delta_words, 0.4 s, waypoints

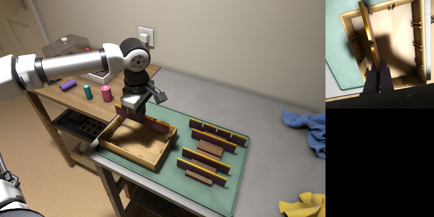R -64 472 439, 1 100 0, -45 1 -89, 4. Camera 575, 1 70 72, 100 -1 0

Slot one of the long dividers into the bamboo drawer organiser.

R right 1 down 12 tipaway 0 close 3
